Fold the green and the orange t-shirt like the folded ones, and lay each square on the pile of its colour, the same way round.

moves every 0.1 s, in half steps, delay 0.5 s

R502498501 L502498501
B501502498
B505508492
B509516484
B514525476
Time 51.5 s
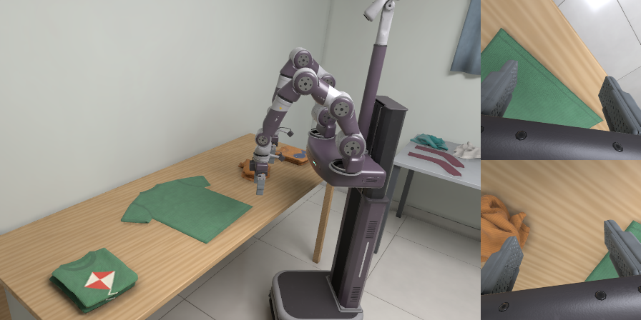C524 R548680673500600500506500400094e570556677 L532684600500600500506500400094e565565596

B519532469
B524539462
B528545456
B531550451
B534554446
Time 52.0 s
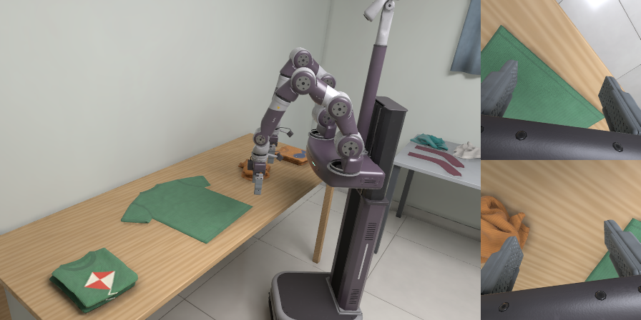C524 R547680672500600500503500400094e570556675 L529683599500600500503500400094e562565594

B536557443
B538560440
B539562439
B539561440
B538560441
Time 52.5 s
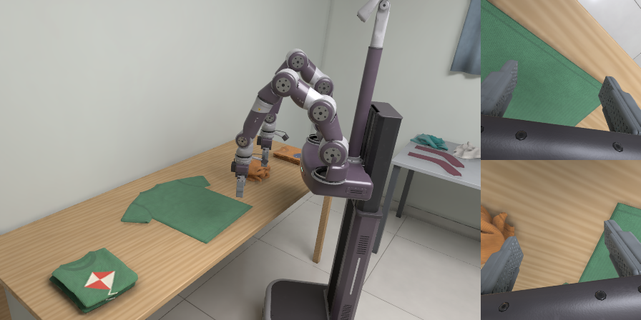C524 R540680660500600500488500401094e564556661 L511683591500600500488500401094e545565582

B536557443
B534554446
B531550451
B528545456
B524538462
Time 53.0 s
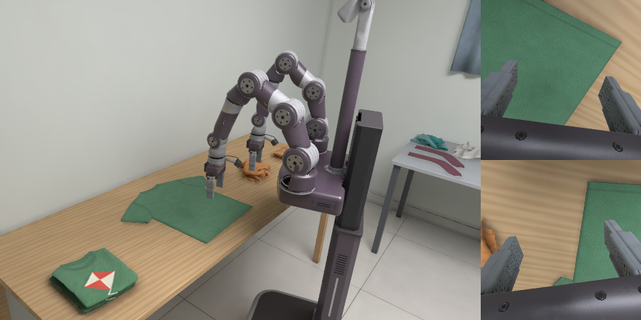C524 R528680646501600500467500406094e551556643 L484684585500600500467500406094e516565570

B519532469
B514524476
B509516484
B505508492
hold
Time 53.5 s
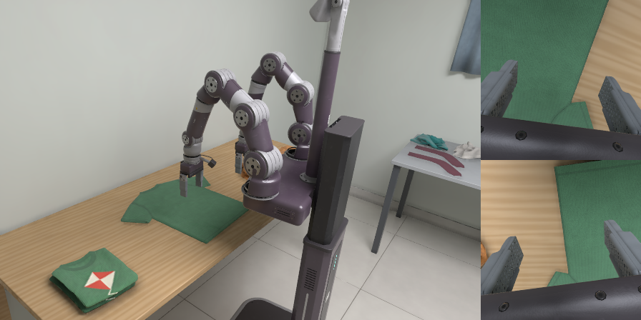C524 R515680638501600500450500413094e537556629 L461684585501600500450500413094e488565564

hold
hold
hold
L499500497
hold
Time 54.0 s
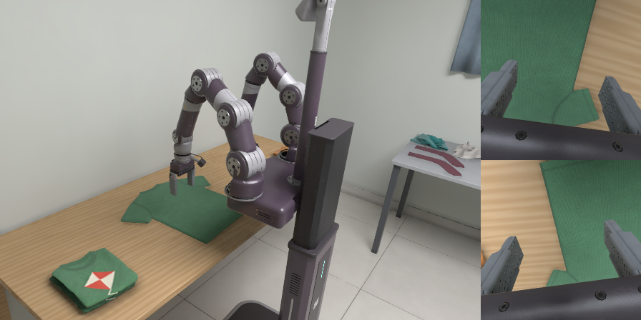C524 R510680635501600500445500417094e531556625 L453684586500600500445500417094e477565563

hold
hold
hold
hold
Re501500498 Le493496506
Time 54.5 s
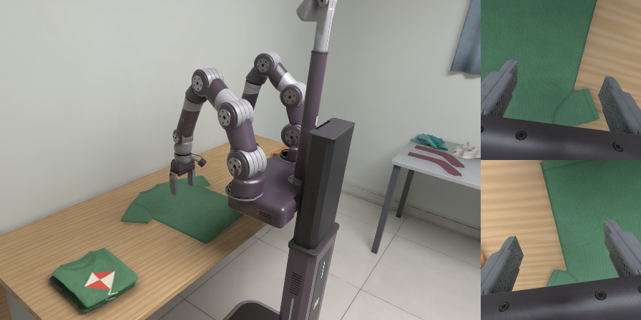C524 R510680636500600500445500417094e530556625 L453684587500600500445500417094e477565564

L498498495
L488492482
L475486467500498500500
L465480454500496500500
L460476446500496500500
L456474441499496502500
L451472437499496502500
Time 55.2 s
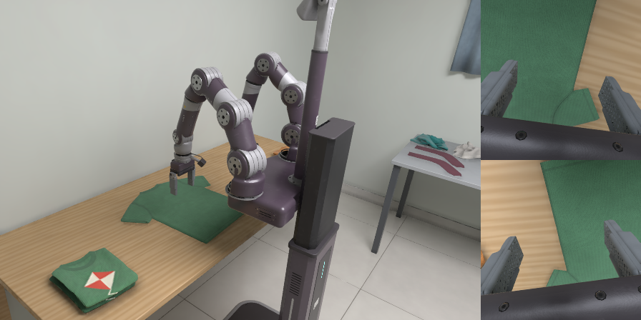C524 R510680636500600500445500417094e531556625 L453683586500600500445500417094e476564564

L447470431500496500500
L444470428498494499500
L441468426497494501500
L440466423497494501500
L440466422
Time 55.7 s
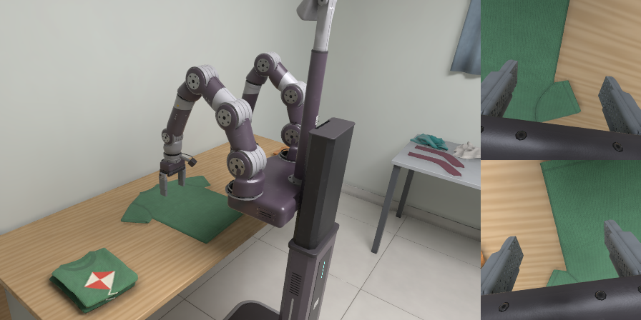C524 R510680635500600500445500417094e531557625 L444679575500600500447501415094e473561555

L440466422499496502500
L440466423499494502500
L440466423497494501500
L441468424497494501500
L442468427497494501500
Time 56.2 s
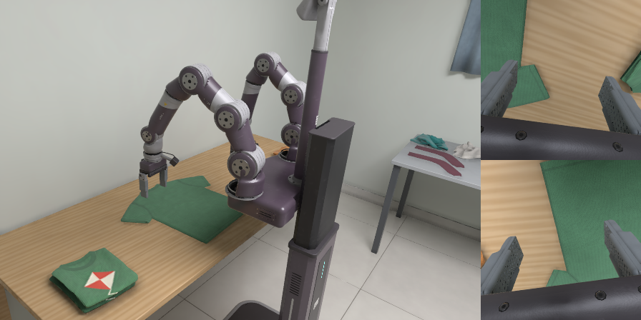C524 R510680635500600500445500417094e531557625 L429671557501600501451501413094e469559543

L446470433
L449472436499496502500
L456474441499496502500
L460476446497496501500
L465478454497496501500
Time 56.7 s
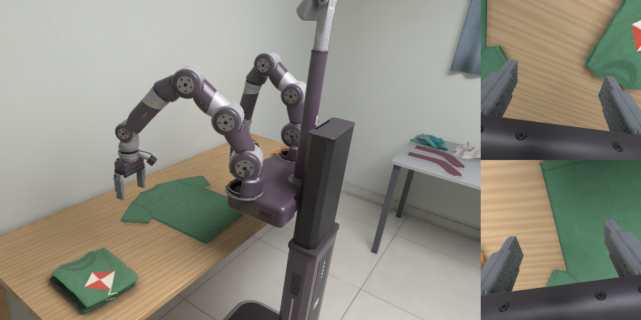C524 R510680635500600500445500417094e531557625 L413663537500600501455501411094e465559532

L472484464499496502500
L485492478
L499496493499500502500
hold
hold
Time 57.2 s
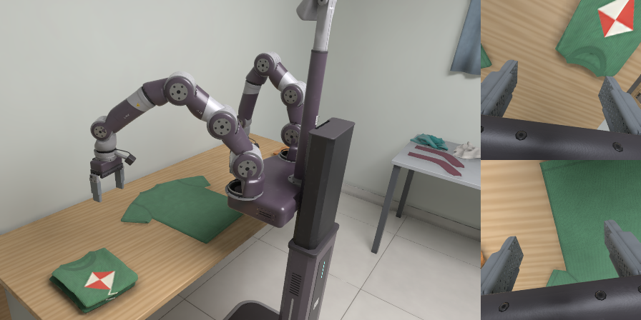C524 R510680635500600500445500417094e531557625 L400656521500600500459500409094e459563524

hold
L507498499
L525498487
L551500472
L572500460500498500500
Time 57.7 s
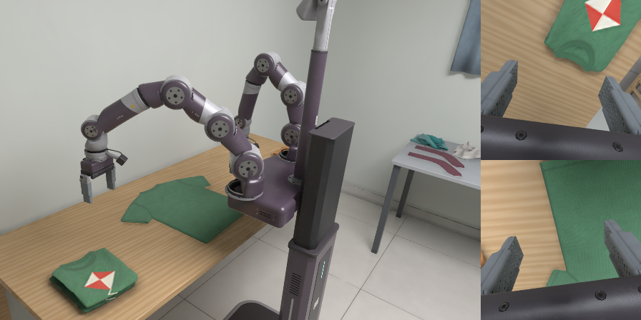C524 R510680635501600500445500417094e531557625 L396654516499600500460500408094e458565522

L584500454
L591502450501498498500
L595504448499498497500
L594502449499498497500
L589502451
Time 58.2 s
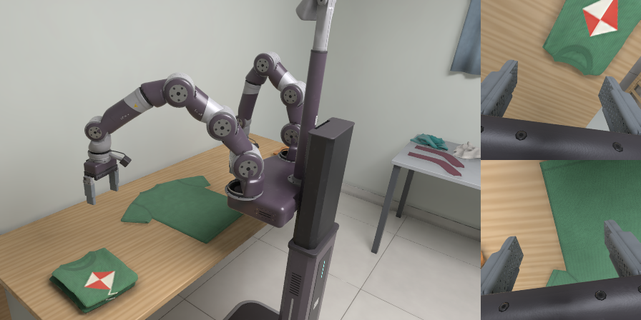C524 R510680635501600500445500417094e531557625 L401654513499600500460500408094e461562520

L579502458499498497500
L565502465
L539500480
hold
L503498499500498500500
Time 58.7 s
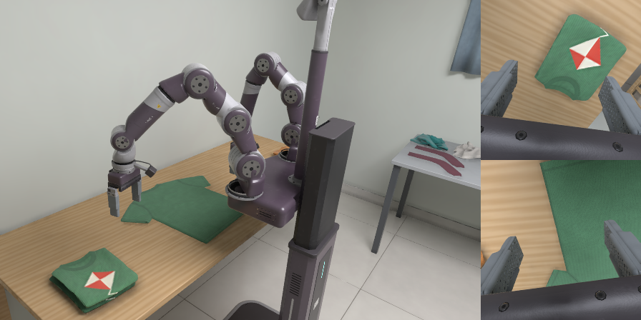C524 R510680635501600500445500417094e531557625 L424655500499600500462500408094e475553515

hold
L502498501500500500500
R501500503500500500497 L503500503
R493502512 L510504517
R483504523500500500495 L518512534500502500496
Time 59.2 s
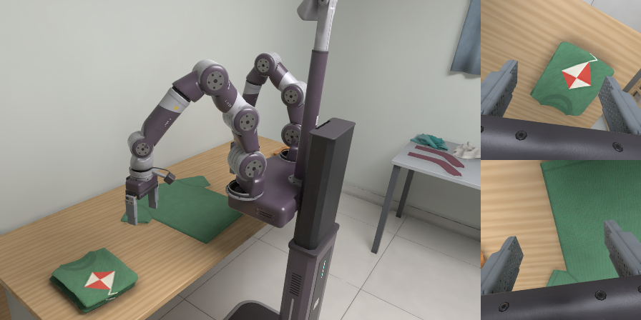C524 R511680635500600500445500417094e531557625 L437656493500600500463500407094e482550513

R475504533 L522516549
R470506539500500500495 L526518555500502500497
R466510544 L529520558
R465514546502498501495 L530522561500502500497
R461514549 L532524566
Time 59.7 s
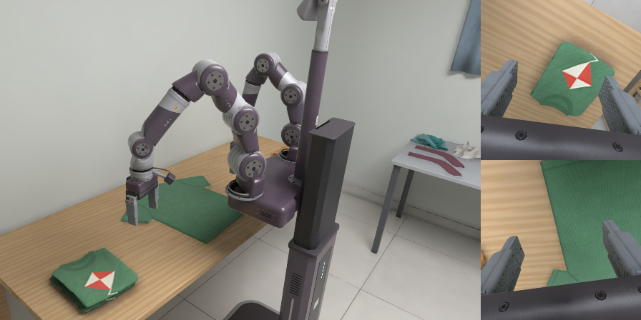C524 R510680636501600500445500417091e530557625 L437657494500600500463500407094e482550514

R459516550501500503494 L535526570502502501497
R457520553 L538528573502504501500
R456524555500500500494 L541528577503504499497
R454526556500498500500 L544530580
R453530558502498501494 L545532581502502501496
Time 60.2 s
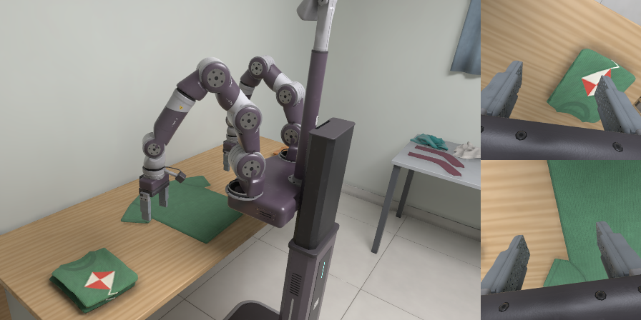C524 R501683646501600500445500416078e525562631 L443662508500600499461499408084e484549519

R453532558 L545532581502504501500
R453534558501500503495 L548532584503504499496
R454536556 L551534588503504499500
R454538554502500501495 L551534588503504499496
R457538553502498501500 L554534587
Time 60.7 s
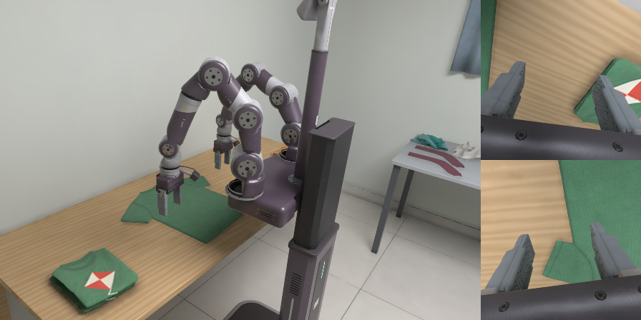C524 R489689660501600499446500416066e518571640 L453670527500600499459499409078e484550528

R457538553501498503495 L554536587503502499496
R459540550 L556536588502504501500
R460540546502500501496 L557536588502504501496
R465536541 L557534588
R469534537504500502497 L559536585503502499496
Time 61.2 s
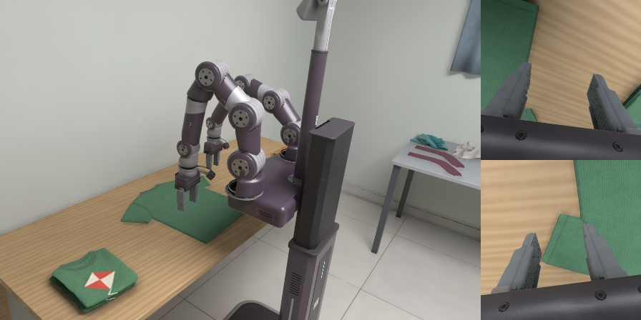C524 R477699675501600499446500416050e510586649 L465679549500600499456499410066e482554542

R471530531 L560536583503504499500
R475526528501500503500e496540505 L560536583503504499497e546540566
R484516517 L558534582502504501500e550540557
L558532582502504501496
L558530578
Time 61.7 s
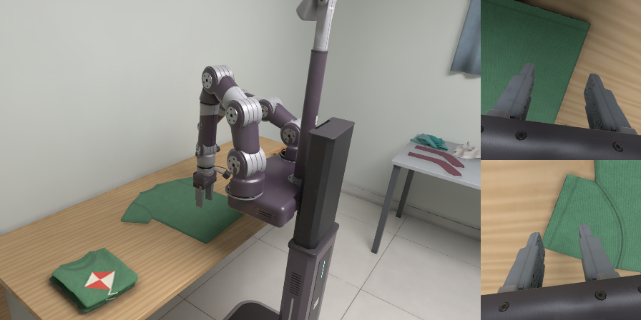C524 R466709688501600499447500415041e505605655 L479688572500600499454499411058e486562562

L558530573503502499497
L555532570
L553530569501504498497
L552528566
L552526562503502499497
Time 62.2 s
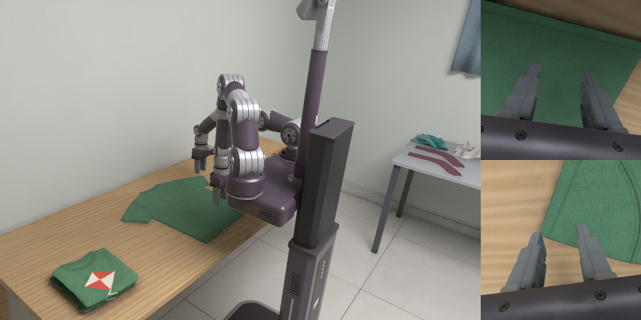C524 R461715694500600499447500415038e504616658 L492697591500600499451499413047e498572580

L550526557503502499500
L545524552
L541522551503502499500
L537518545
L524510526
